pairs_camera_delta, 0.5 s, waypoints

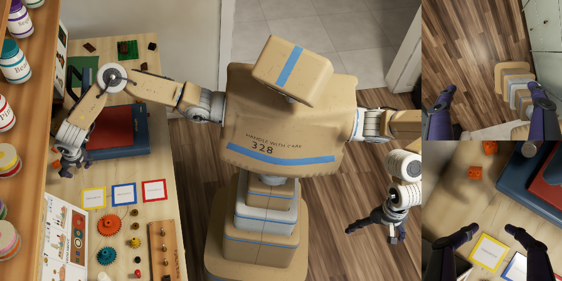R -475 108 1515, -14 45 88, 79 -48 37, 47, tips 0 -32 146, 0 32 147. L 474 269 1217, -1 60 80, -99 -12 8, 126, tips 0 75 146, 0 -74 147. Base. Camera 1356, 1 -60 -80

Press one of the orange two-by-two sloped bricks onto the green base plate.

R: position x=-37 y=-12 z=+11 rotation rx=+0.0 ry=-0.3 rz=-0.3 grip=+1 thumb thumb_x=+0 thumb_y=+0 thumb_z=+0 index index_x=+0 index_y=+0 index_z=+0 | L: position x=+0 y=+0 z=+0 | base forward=+0 left=+0 turn_left=+0.0
